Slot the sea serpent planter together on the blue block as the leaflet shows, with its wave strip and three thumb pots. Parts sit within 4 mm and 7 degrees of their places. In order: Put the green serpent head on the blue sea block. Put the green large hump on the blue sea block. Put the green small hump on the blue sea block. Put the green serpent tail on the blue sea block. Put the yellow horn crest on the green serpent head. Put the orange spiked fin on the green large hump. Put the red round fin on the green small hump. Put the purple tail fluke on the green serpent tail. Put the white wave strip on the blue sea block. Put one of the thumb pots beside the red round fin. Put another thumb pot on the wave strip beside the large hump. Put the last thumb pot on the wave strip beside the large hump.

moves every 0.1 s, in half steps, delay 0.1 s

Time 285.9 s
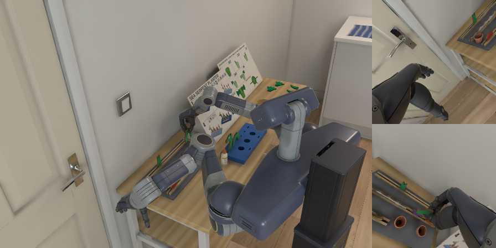C533 R492735599500600500416500554001t515537624i524553625m506554625r490543556l478542551e588710575 L440735465500600500568500427096t515512623i521394624m504394625r487393622l472396602e501692502

R589498550e571508501
R588498552m500495498e566512497
R588500552e561512494
R587498549e557506492
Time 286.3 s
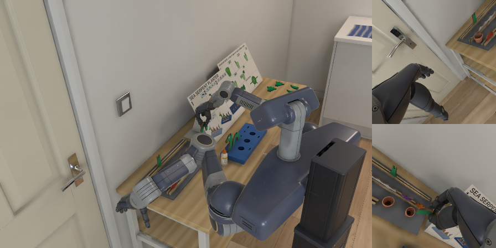C533 R512735611500600500416500554001t515537624i524553625m506554625r490543556l478542551e603712575 L441735465500600500568500427096t515512623i521394624m504394625r487393622l472396602e501692502

R587498549
R589498550
R589500550
R586498551e539502488
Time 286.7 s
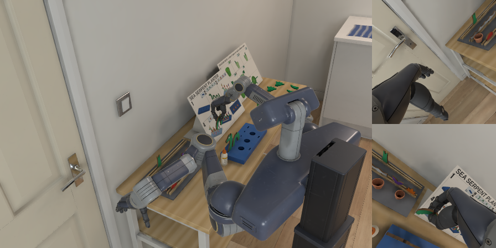C533 R531735623500600500416500554001t515537624i524553625m506554625r490543556l478542551e614714572 L441735465500600500568500427096t515512623i521394624m504394625r487393622l472396602e501692502

R587498549498500499500e534496490
R589496550e527498491
R587500549e525498490
R582516546e520502492
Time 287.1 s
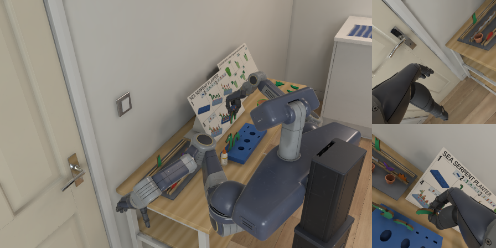C533 R551735634500600499416501554001t515537624i524553625m506554625r490543556l478542551e621714570 L441735465500600500568500427096t515512623i521394624m504394625r487393622l472396602e501692502

R571534541e516510490
R546562525
R522584510
R506584501
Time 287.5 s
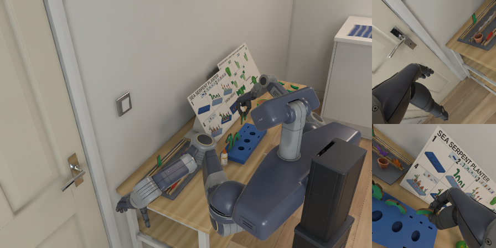C533 R562748641500600499415501553001t515537624i524553625m506554625r490543556l478542551e624720568 L441735465500600500568500427096t515512623i521394624m504394625r487393622l472396602e501692502

R499568497
R499546497
R500530496
R500514496
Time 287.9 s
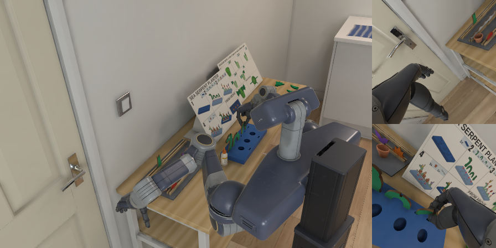C533 R562760641500600499416501554001t515537624i524553625m506554625r490543556l478542551e624726566 L441735465500600500568500427096t515512623i521394624m504394625r487393622l472396602e501692502

hold
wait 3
R497496496
hold
hold
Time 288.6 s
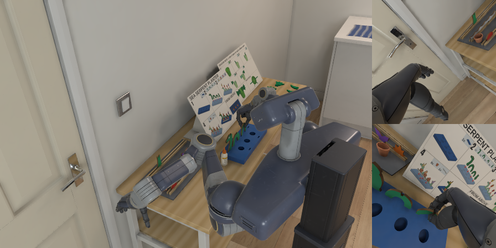C533 R561760641500600499416501554001t515537624i524553625m506554625r490543556l478542551e624727566 L441735465500600500568500427096t515512623i521394624m504394625r487393622l472396602e501692502

hold
R499504497504502502500
R498508499507504503500
R501508498505504503500e507506495
R501506498
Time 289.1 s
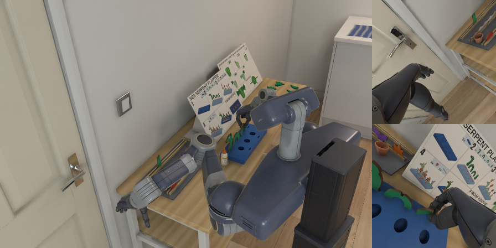C533 R561762641499600502417498555001t515537624i524553625m506554625r490543556l478542551e625729564 L441735465500600500568500427096t515512623i521394624m504394625r487393622l472396602e501692502

R499504497
R499506497
hold
hold
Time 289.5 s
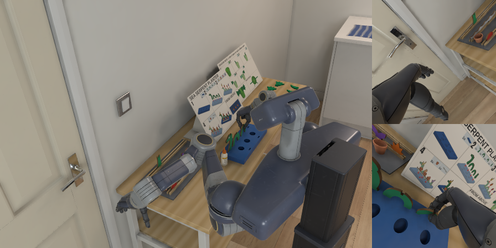C533 R561763641499600502417498556001t515537624i524553625m506554625r490543556l478542551e625729564 L441735465500600500568500427096t515512623i521394624m504394625r487393622l472396602e501692502

hold
R500502496
R500510496
R499512497
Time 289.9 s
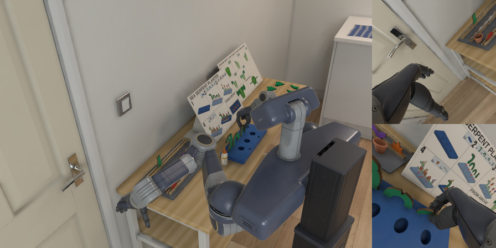C533 R561765641499600502417498555001t515537624i524553625m506554625r490543556l478542551e625730564 L441735465500600500568500427096t515512623i521394624m504394625r487393622l472396602e501692502

R499510497
R499506497
hold
hold
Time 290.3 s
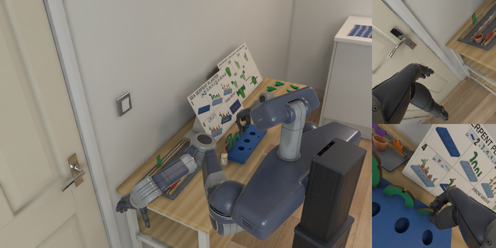C533 R561766641499600502417498556001t515537624i524553625m506554625r490543556l478542551e625731563 L441735465500600500568500427096t515512623i521394624m504394625r487393622l472396602e501692502

R500498496501500498500t501506498i499496498m500497498
Rt501500500i500499500m500499500
Rt500498500i500502500m500502500
Rt500498500i500503500m500503500
Rt500497500i500504500m500504500
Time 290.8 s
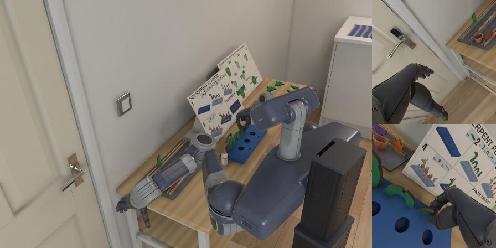C533 R561766641500600503417498556005t515535624i524555626m506555625r490543556l478542551e625730563 L441735465500600500568500427096t515512623i521394624m504394625r487393622l472396602e501692502

Rt500493500i500509500m500508500r500499502l500499501
Rt500495500r500497503l500500503
Rm500505500r500499505l500499504
Rr500499504l501497504
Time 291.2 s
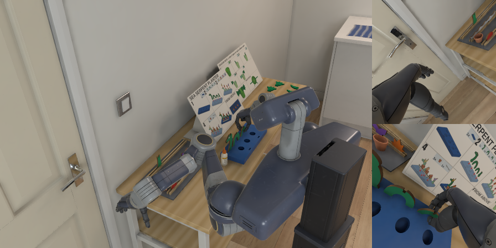C533 R561766641500600502417498555018t515530624i524563625m506563625r490541558l478541553e625731563 L441735465500600500568500427096t515512623i521394624m504394625r487393622l472396602e501692502

Rr500501505l501498505
Rr500499505
Rr500499504
Rr500500502l500500502
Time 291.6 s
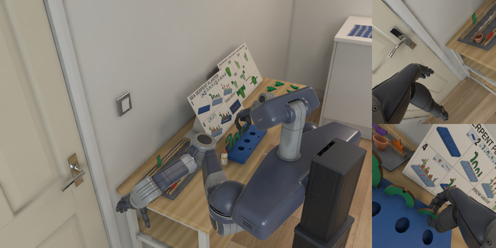C533 R561766641500600503417498556020t515529624i524564625m506564625r490541564l479539558e625731563 L441735465500600500568500427096t515512623i521394624m504394625r487393622l472396602e501692502

Rr500500501
hold
hold
R501478498
R501458498
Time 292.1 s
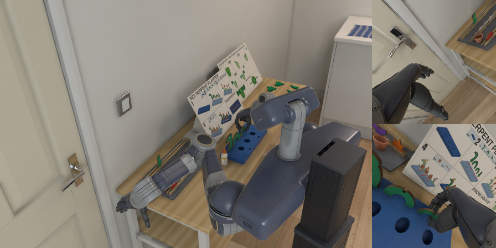C533 R561765641500600502417498556020t515529624i524564625m506564625r490540566l478539560e625730564 L441735465500600500568500427096t515512623i521394624m504394625r487393622l472396602e501692502

R499450497
R499456497
R499472497
hold
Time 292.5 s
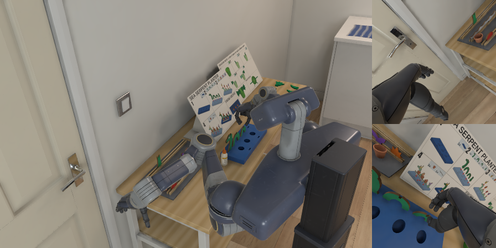C533 R561756641500600503417498556020t515529624i524564625m506564625r490540566l478539560e625726565 L441735465500600500568500427096t515512623i521394624m504394625r487393622l472396602e501692502

hold
R501498498
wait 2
Rt500499501i500502501
Rt500490502i499512502m499492494
Rt500476503i496527502m499482477
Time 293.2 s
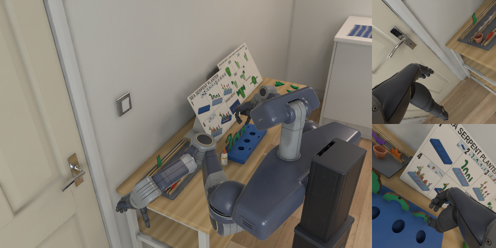C533 R561756641500600503417498556023t515527625i524568627m506562624r490540566l478539560e625726565 L441735465500600500568500427096t515512623i521394624m504394625r487393622l472396602e501692502

Rt500467500i493535499m500480461
Rt501468497i494529496m501489459
Ri495516496m501496476
Rt500490497
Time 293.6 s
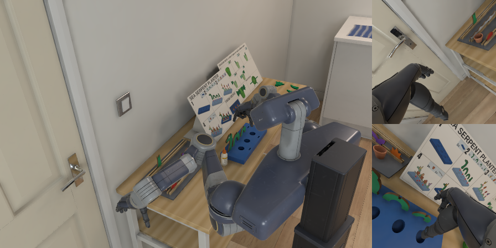C533 R561756641500600503417498556068t515491624i517604624m506543579r490540566l478539560e625726565 L441735465500600500568500427096t515512623i521394624m504394625r487393622l472396602e501692502

Rm500500495
Rm500501496
R490490493t500512501i500492501
R476478486t500518502i499489502e497488505
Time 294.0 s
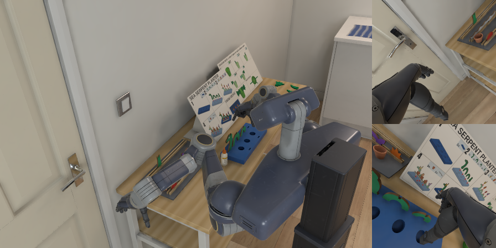C533 R561756641499600502417498556068t515490623i516603624m506543574r490540566l478539560e625726565 L441735465500600500568500427096t515512623i521394624m504394625r487393622l472396602e501692502

R459464475t500516501i500488501e495480511
R441450467t500513500i500487500
R426448460t500513500i500489500
R419456456t500514500i500489500
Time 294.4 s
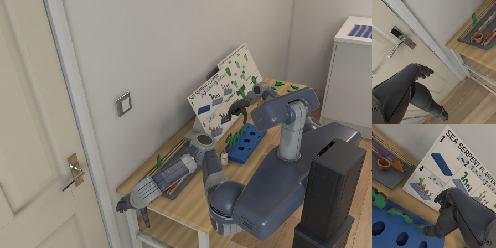C533 R548746634500600503417498555040t515510624i515586625m506543574r490540566l478539560e622721568 L441735465500600500568500427096t515512623i521394624m504394625r487393622l472396602e501692502

R414470454500498500500t500513500i500488500e462482519
R410482452t500510500i500488500e458486517
R410492452t500508500i500488500e455490516
R410496452497500501500t500498500i500497500e448492515
